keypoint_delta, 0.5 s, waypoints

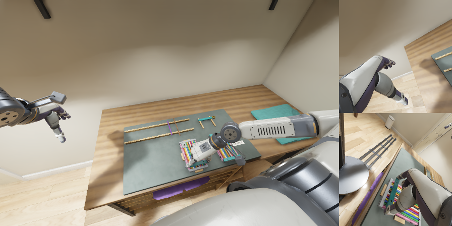R 133 578 237, -2 100 -1, -97 -3 -25, 65, tips 15 -6 124, 15 101 125, 6 45 63, -10 43 56, -22 41 51. L -391 361 284, 0 100 0, 42 0 -91, 96, tips 15 12 123, 21 -106 124, 4 -106 125, -13 -107 122, -28 -104 102. Base. Camera 1430, 0 71 70, 100 0 0

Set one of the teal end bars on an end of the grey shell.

R503507488487499498516502506t500517502i500485503m500500500r500499500l500500500 L500500500
